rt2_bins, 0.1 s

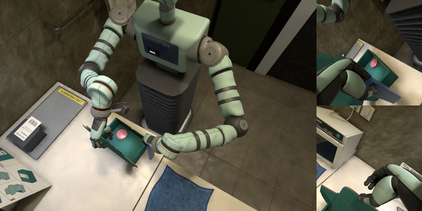R 570 49 1119, 2 21 -98, 100 -9 0, 20, tips 13 23 104, 18 55 105, 3 56 105. L 471 164 972, 7 0 -100, 10 100 1, 9, tips 10 -29 104, 15 -50 106, 4 -51 106. Base. Camera 656 327 1757, -42 -26 -87, -50 87 -2

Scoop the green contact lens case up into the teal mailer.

0 128 128 128 128 128 128 193 128 128 128 128 128 128 128 128 128 128 128 128 128 128 128 255 128 128 128 128 128 128 128 128 128 128 128 128
